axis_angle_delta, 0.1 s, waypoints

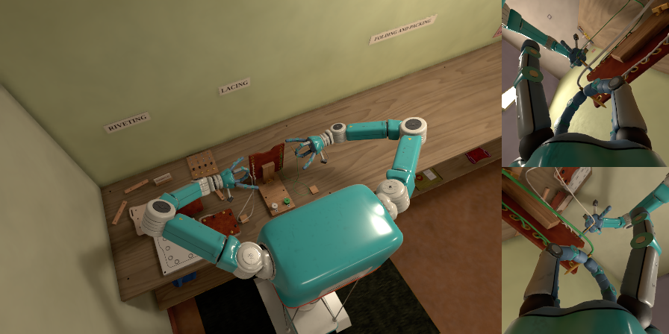R 420 -105 249, 0 99 -14, 1 14 99, 0, tips 0 -6 111, 79 0 120, 0 6 111, -79 0 120. L 419 114 249, -1 -99 -14, 0 14 -99, 0, tips 0 6 111, 80 0 120, 0 -7 111, -79 0 120. Base. Camera -244 330 1379, 51 -17 -84, -40 -92 -5

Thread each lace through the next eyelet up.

right position: 0.0 2.8 -1.3; rotation: -0.92 -0.20 -0.33 0.2; gripper: 0.0; thumb: 0.0 0.3 -0.2; index: 0.0 0.0 0.0; middle: 0.0 -0.4 -0.3; ring: 0.0 0.0 0.0
left position: 0.0 -2.8 -1.3; rotation: 0.64 -0.55 0.53 0.2; thumb: 0.0 -0.2 -0.2; index: 0.0 0.0 0.0; middle: 0.0 0.4 -0.3; ring: 0.0 0.0 0.0
base: 0.0 0.0 0.0
